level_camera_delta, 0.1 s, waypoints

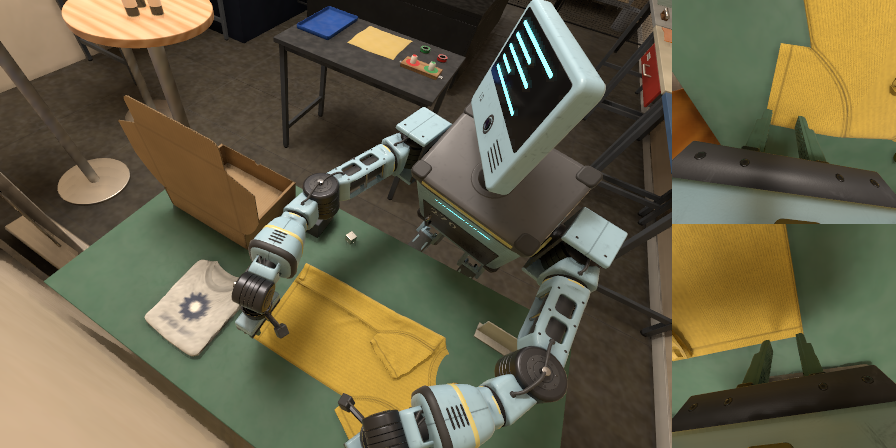R -110 849 270, -1 100 0, -49 -1 -87, 34. L 156 852 17, 1 100 0, 85 -1 52, 33. Base. Camera 900, 8 81 58, 99 -10 0

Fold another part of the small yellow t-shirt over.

R498519497500500500500 L500521499 B501500500
